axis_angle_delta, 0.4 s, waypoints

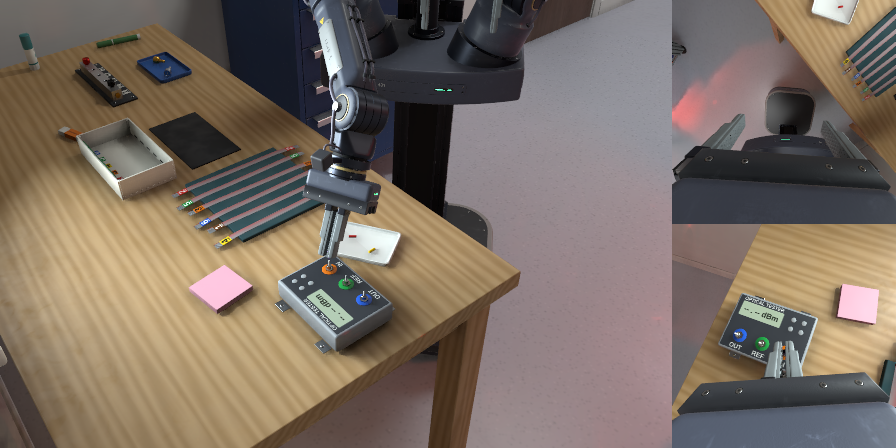R 750 -81 882, 51 -15 -84, -28 -96 0, 4. L 368 84 1111, 0 0 -100, 0 -100 0, 110. Camera 1536 107 1597, -75 -17 -63, -20 98 -3

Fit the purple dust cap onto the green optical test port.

right position: 2.5 2.9 -0.1; gripper: 0.0
left position: 0.0 0.0 0.0; rotation: 0.26 -0.96 0.08 0.1
